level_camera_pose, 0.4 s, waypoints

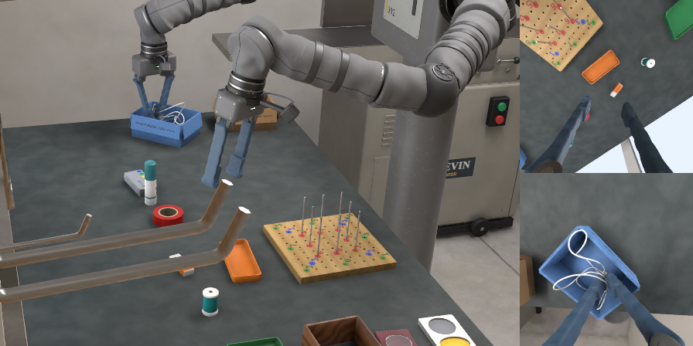R -219 852 1981, 0 100 0, -85 0 -53, 1. L -31 714 1413, -20 98 -4, -53 -14 -83, 62. Camera 899, 2 45 89, 100 -5 0
R445713745500600500415500447001 L492678603480598496447486417062

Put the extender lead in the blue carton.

R444717747500600500404500473000
